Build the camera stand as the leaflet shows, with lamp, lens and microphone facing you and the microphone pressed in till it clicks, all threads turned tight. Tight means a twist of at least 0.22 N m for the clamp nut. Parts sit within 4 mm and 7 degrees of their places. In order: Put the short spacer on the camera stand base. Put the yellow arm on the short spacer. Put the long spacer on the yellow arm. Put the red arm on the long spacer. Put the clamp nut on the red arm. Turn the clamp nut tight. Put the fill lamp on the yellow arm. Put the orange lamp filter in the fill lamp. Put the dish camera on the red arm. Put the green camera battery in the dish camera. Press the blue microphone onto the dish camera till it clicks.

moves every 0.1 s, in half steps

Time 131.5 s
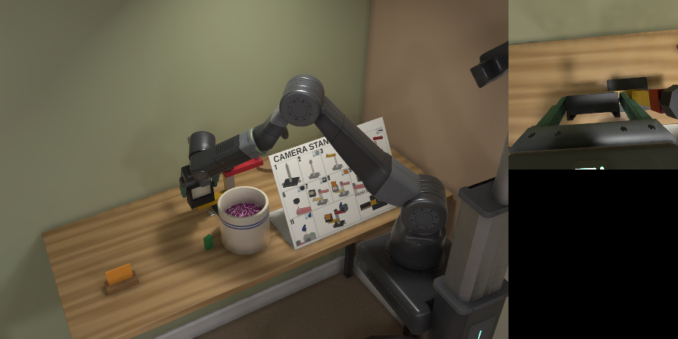C537 R439772587483593533589500546097e519666537

R509444482500496500460
R510424475502486501460
R507426472503476502460
R494446469502470507500
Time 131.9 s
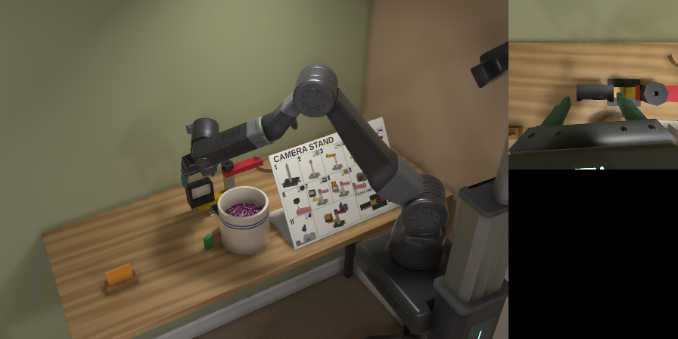C537 R441759583479592533584500555086e527658534

R481474462499468507460
R471498456499470504465
R464510451499470504500
R461512449501468506500
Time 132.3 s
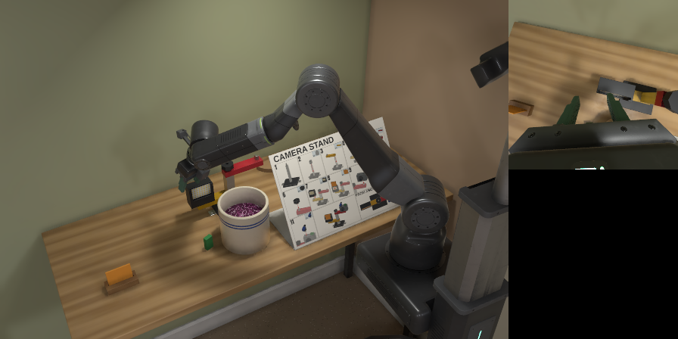C537 R433758572467591525567504575040e528657531

R463510447501468506500
R463506447501470506500
R463504447502468504500
R461504449502468504500
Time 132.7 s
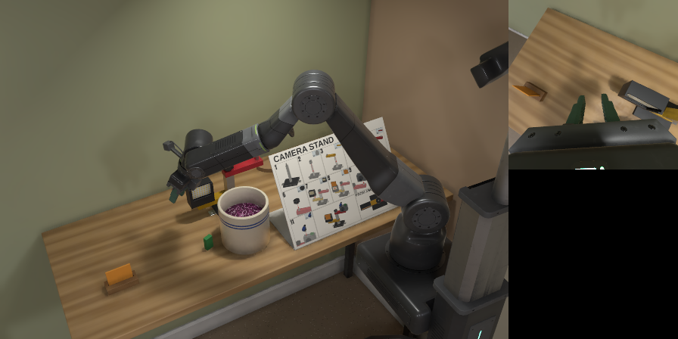C537 R425759562459590518549505587030e525659528

R460508451502468504500
R460512451502468504500
R462514452502470504500
R461512449503470502500
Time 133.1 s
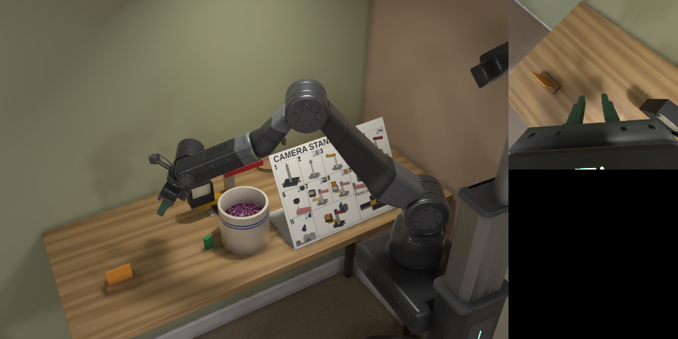C537 R415762550454588509525504597030e521663525

R461510449503468502500
R464512449503468502500
R466512450502468501500
R466512450502470501500
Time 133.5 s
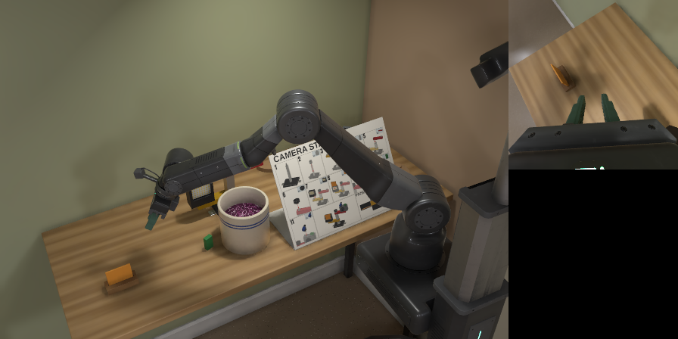C537 R408765540452588500504502600030e516669522

R464512451500470503500
R466514450500468503500
R466514450503468502500
R467514451503470502500
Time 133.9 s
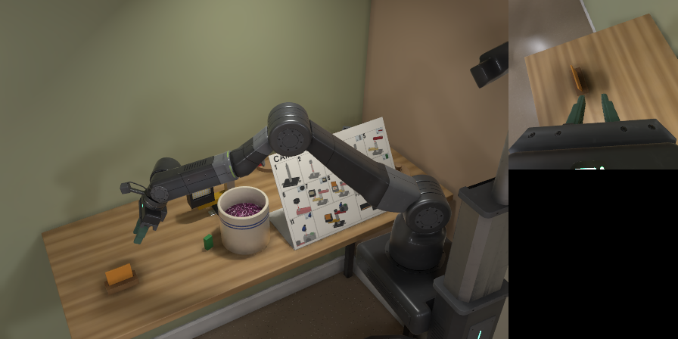C537 R399769528452587489477500597030e510676520

R470514454500470503500
R472512458499472502500
R474514462499474502500
R481518469500480500500
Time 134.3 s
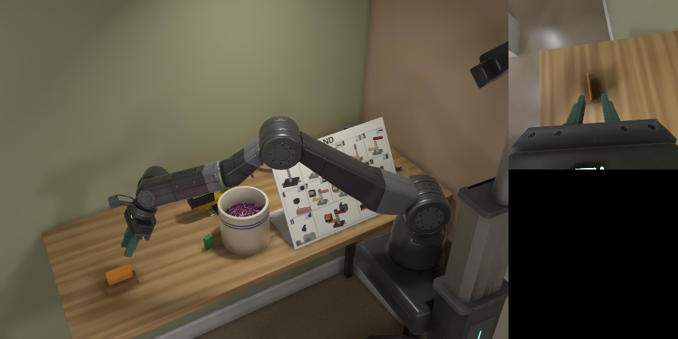C537 R392772519454587480458499591030e505684518

R485520480500488500500
R493510489
R500502497
R503496500499500502500
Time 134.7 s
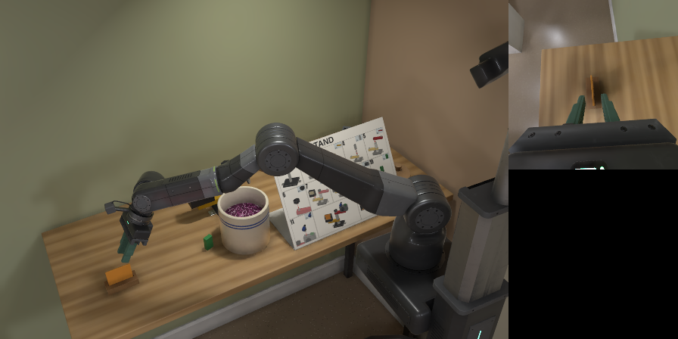C537 R391775517455587478455500589030e502688517

hold
hold
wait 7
R495512493
R487528487
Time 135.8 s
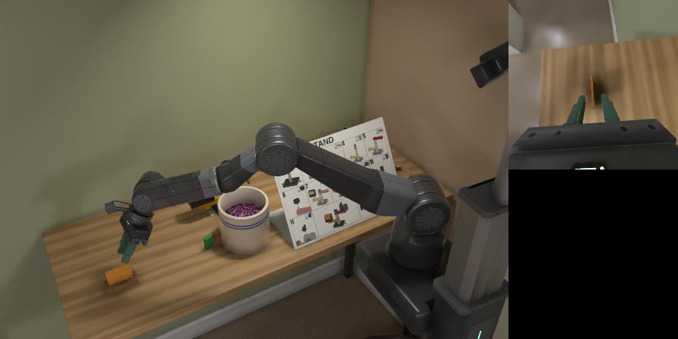C537 R390776517455586478455500589030e502689517

R483536486500498500500
R485532490
R489526491500500500500
R492518494
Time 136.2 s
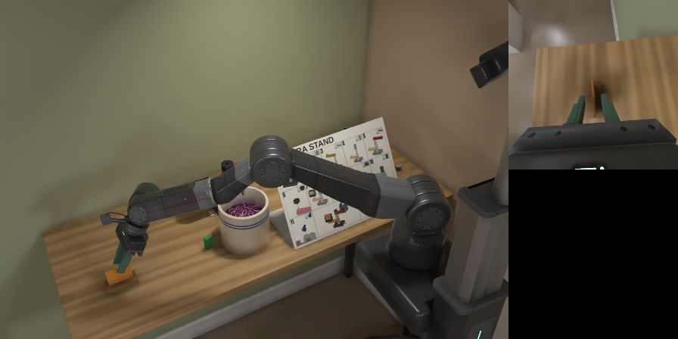C537 R386783514456587477454500589030e498696516

R497510498
hold
hold
R503498500500500500470
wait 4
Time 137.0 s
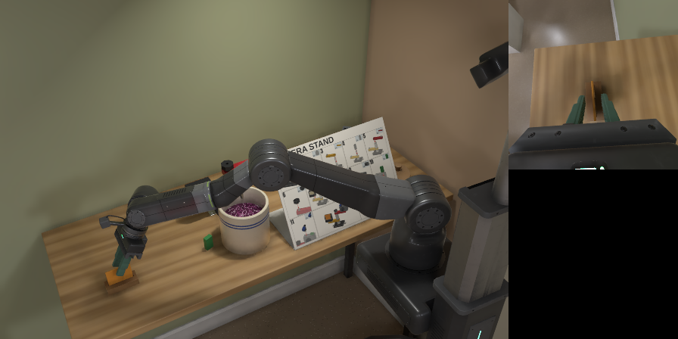C537 R386784514456587477454500589030e498698516

hold
hold
hold
hold
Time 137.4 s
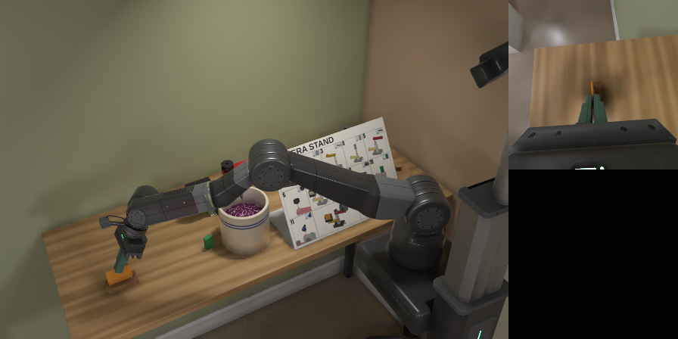C537 R386785514456587477454500589003e498698516

hold
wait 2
R503482500
R504462501
R511444512502500501500
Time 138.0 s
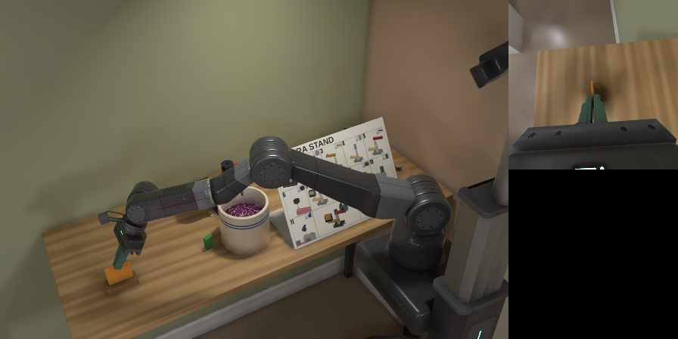C537 R386780514456587477454500589003e498696516

R521438525
R538440548504502501500
R555446566504504501500
R563452575504502501500
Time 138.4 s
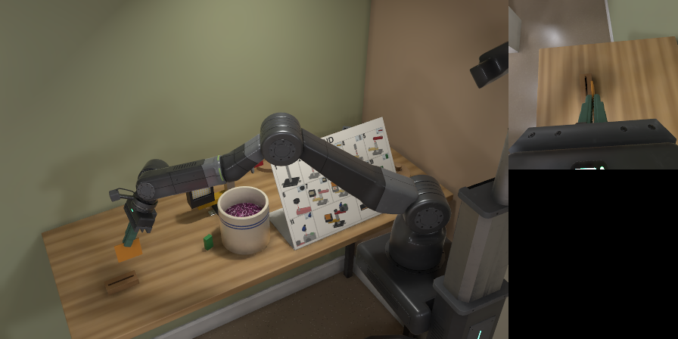C537 R395767526454587480456497590003e505682520

R565456579504502501500
R568462579
R568462579503502500500
R569464577
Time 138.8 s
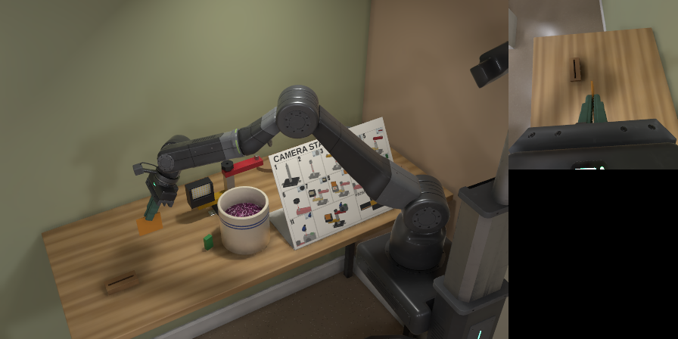C537 R409759543453587483457495590003e516669528

R569464577
R569464577501500498500
R570464576
R570466576
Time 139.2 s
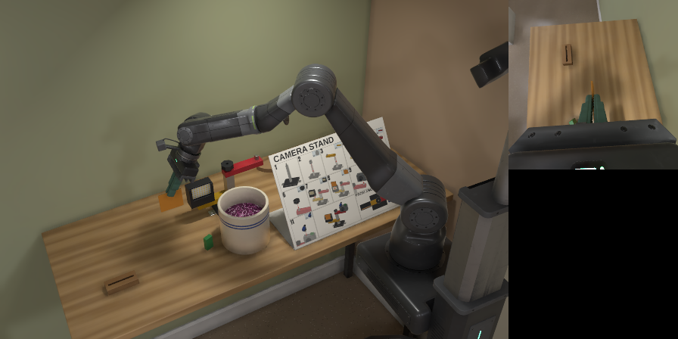C537 R424752560454587483457494590003e526659536

R571466574498498499500
R573470576497498498500
R571472574496498499500
R563480568494498498500
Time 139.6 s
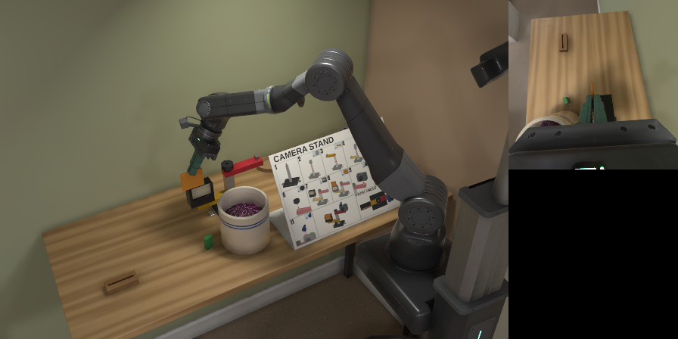C537 R439746577454587480456497590003e536653543

R554488558494496498500
R539504541
R524512524
R511510509
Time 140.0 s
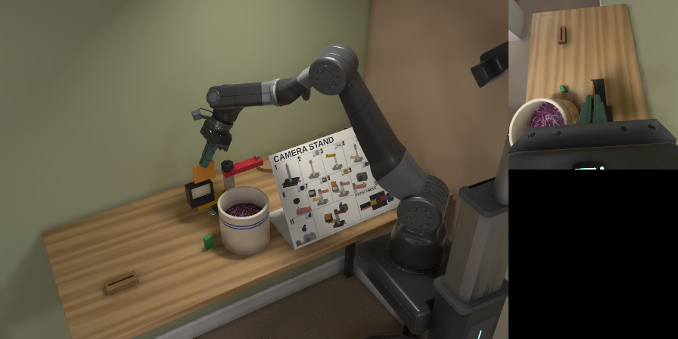C537 R446747585456587478454500589003e539653549

R504504501500500500500
hold
hold
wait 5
R489500491
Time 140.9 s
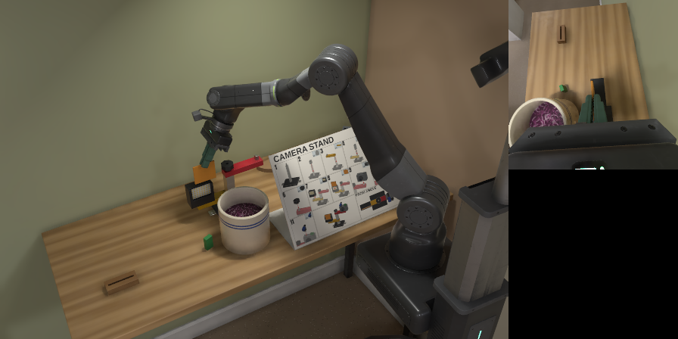C537 R445748585456587478454500589003e539653549

R478502485
R480504487
R491502493
R498502496
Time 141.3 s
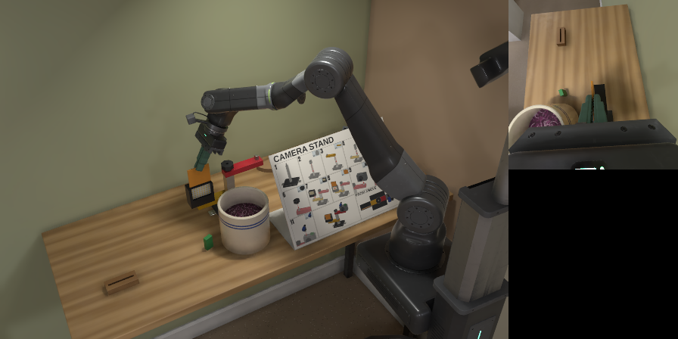C537 R441749582456587478454500589003e536654548

R501504498
R501506498498500499500
R503508500
R503508500
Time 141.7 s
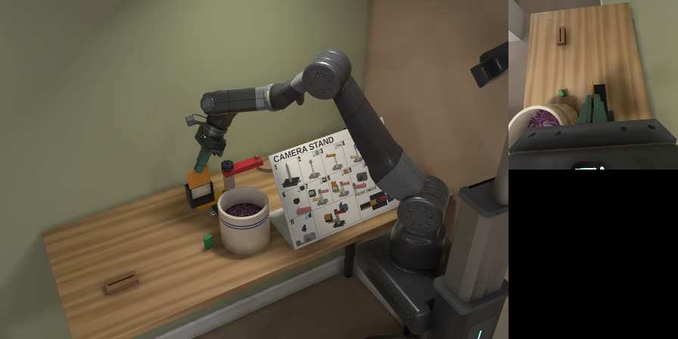C537 R441751582456587477454501589003e535655549

R504508498
R504504498
hold
hold
R503516500
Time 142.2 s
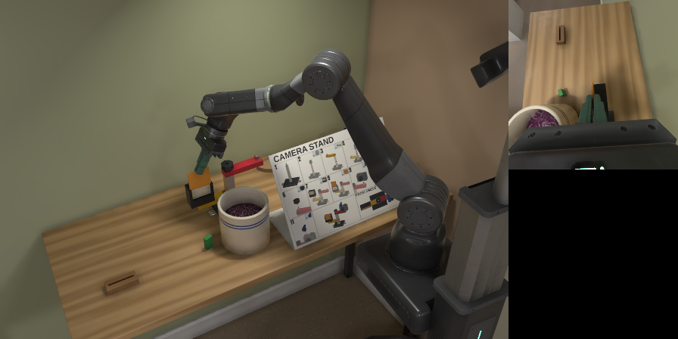C537 R441752582456587477454501589003e535656549

R503534500
R503542500
R503540500
R504532498
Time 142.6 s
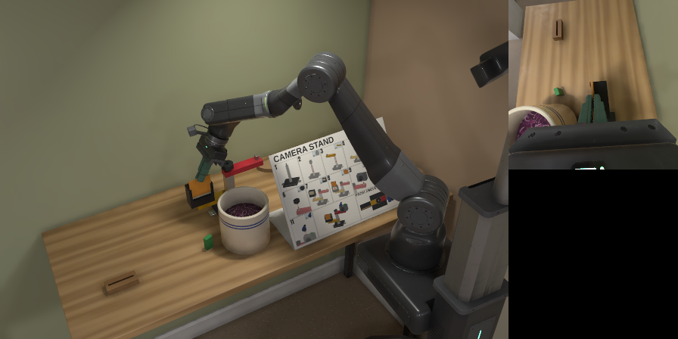C537 R441760582456587477454501589003e532659551

R504520498
hold
R503500500
hold
hold
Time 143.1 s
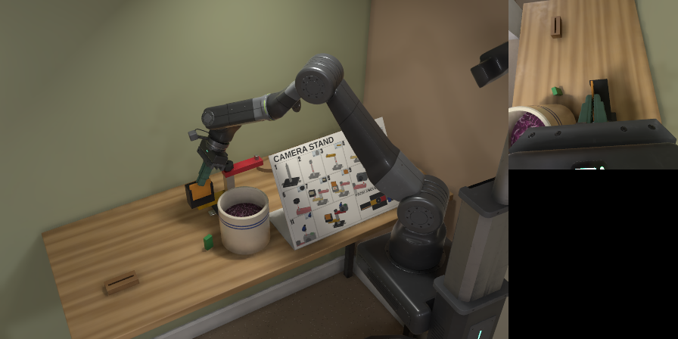C537 R441763582456587477454501589003e531660551

R503500500500500500515
hold
hold
hold
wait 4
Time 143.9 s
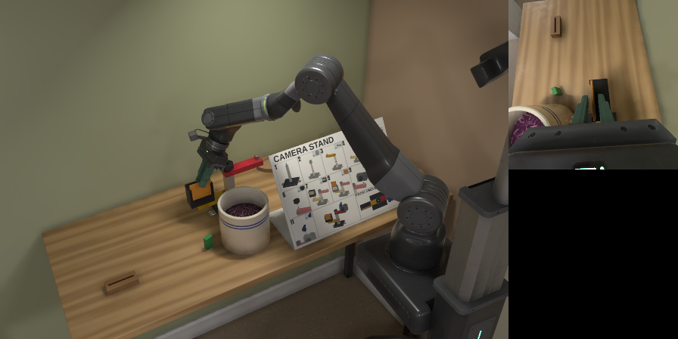C537 R441763582456587477454501589018e531660551

R517476508503500500540
R535458520506498499540
R563460540515496497540
R585478557523494493540
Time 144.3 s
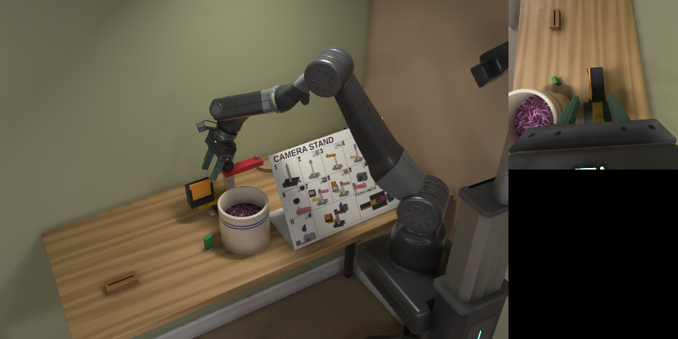C537 R451757589458589483453494588058e537655551

R593494566527492491540
R593504569527490491540
R596510569526490490540
R597512567526490490520
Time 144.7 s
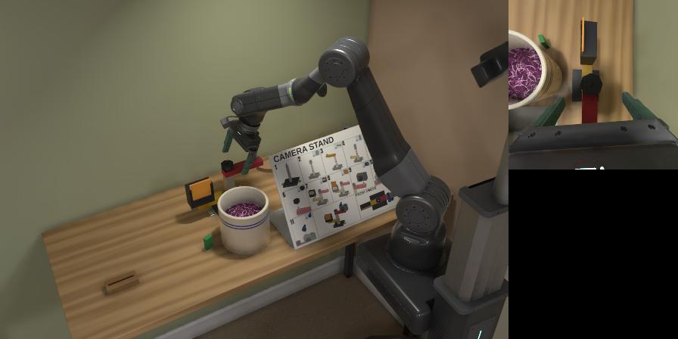C537 R468758602464593496447483583108e546650552

R597512567523488490500
R597514567522488489500
R596514569522488489500
R593512569520488488500
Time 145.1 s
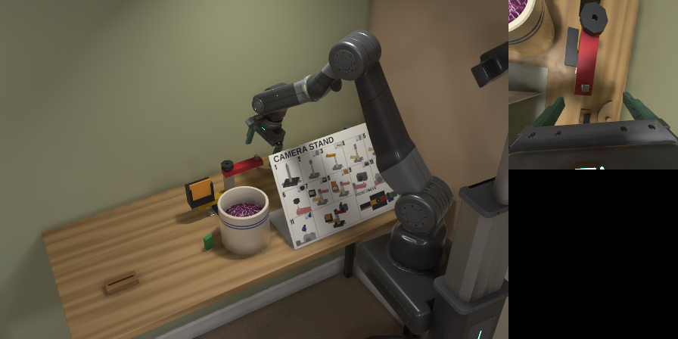C537 R491761619471595510437473573110e552647556

R593514569518488486500
R595514570518488486500
R594514572518488486500
R592514570517488485500
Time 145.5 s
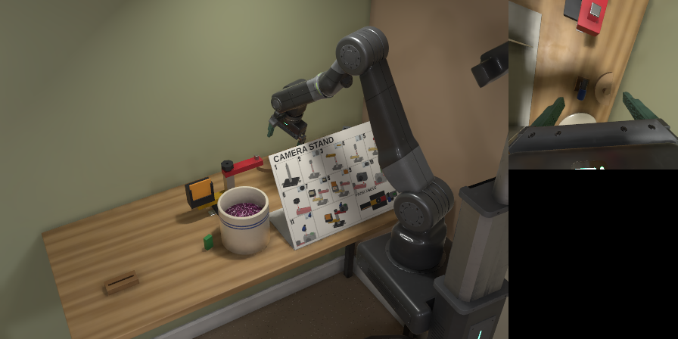C537 R511764635479596520427471562110e558647561

R593514569515488484500
R593514569514488483500
R592512568512488484500
R593512566512488484500
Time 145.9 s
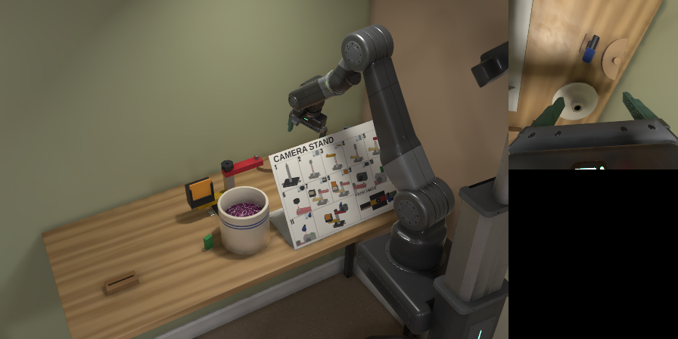C537 R531767650488595528419475553110e562649569

R595514567511488483500
R595514567509488482500
R593512569509488482500
R593514566511488480500
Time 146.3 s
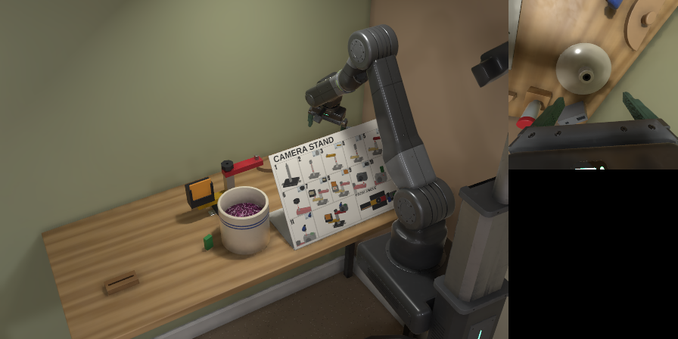C537 R549770663497595533412482544110e568652578

R594516565509486479500
R595518560506488479500
R593520553506490479500
R584522546505490481500
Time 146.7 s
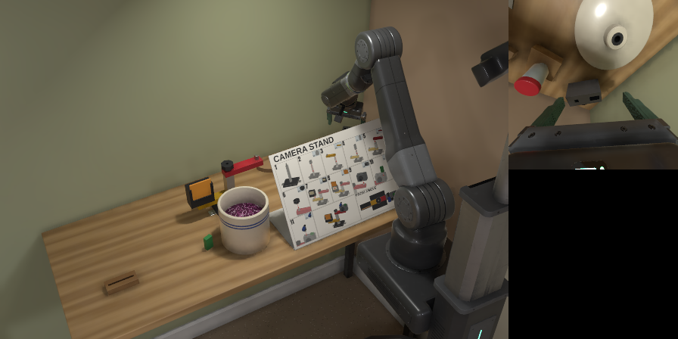C537 R572775678509592538406495534110e573658587

R562526534501492486500
R538524523502496491500
R515514510
hold
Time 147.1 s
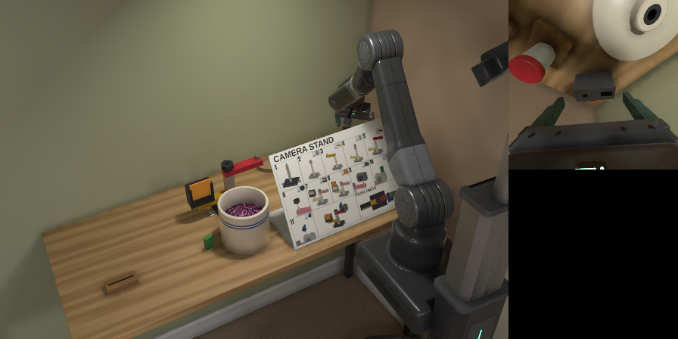C537 R579780682513591539405500531110e576662593

hold
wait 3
R498500499
hold
hold
